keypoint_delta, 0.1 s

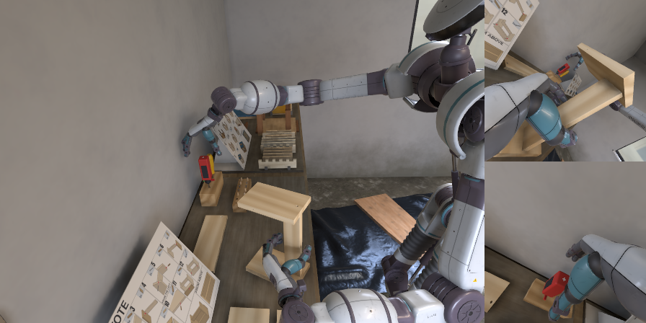R -229 614 1192, 0 100 -1, -99 0 14, 119, tips 21 -14 152, 30 130 153, 5 130 154. L 89 719 721, 55 1 83, 83 0 -55, 76, tips 21 -10 153, 30 -106 155, 6 -106 154. Base. Camera 1704, -5 49 87, 100 9 0

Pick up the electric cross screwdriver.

R500500500495500501504499499t500500500i500499500m500500500 L500500501500501499501500499t500500500i500500500m500500500 B500500500
